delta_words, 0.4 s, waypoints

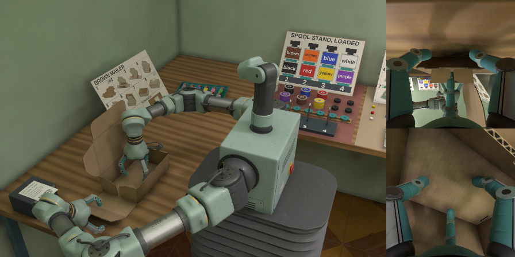R -227 990 1239, 0 100 0, -44 0 -90, 84, tips 0 -50 146, 43 25 146, -43 25 146. L -348 974 977, 29 74 60, -94 34 4, 74, tips 0 45 146, 39 -23 146, -39 -23 146. Base. Camera 1817, -1 54 84, 100 1 0

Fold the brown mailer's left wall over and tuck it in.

R down 19 tipaway 0 open 1t500500500i500500500m500500500 L down 3 tipaway 0 open 1t500500500i500500500m500500500 B500500500
